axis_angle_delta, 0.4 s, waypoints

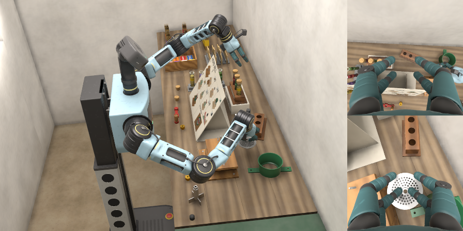R 558 -3 920, 19 50 -85, 94 -34 1, 34, tips 19 -25 131, 19 25 131, -19 13 129, -19 -13 129. L 569 228 1203, 50 2 -87, 4 -100 0, 39, tips 19 27 131, 19 -28 131, -19 -27 131, -19 27 131. Base. Camera 211 -1458 2175, 1 80 -60, 99 -7 -8

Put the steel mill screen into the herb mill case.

right position: -5.7 -1.7 9.9; rotation: -0.01 0.03 -1.00 11.5; gripper: 3.4; thumb: 0.0 -0.1 0.0; index: 0.0 0.0 0.0; middle: 0.0 -0.8 -0.3; ring: 0.0 0.9 -0.4
left position: 0.0 0.0 0.0; rotation: 0.93 -0.16 0.34 0.1; thumb: 0.0 0.0 0.0; index: 0.0 0.0 0.0; middle: 0.0 0.0 0.0; ring: 0.0 0.0 0.0
base: 0.0 0.0 0.0
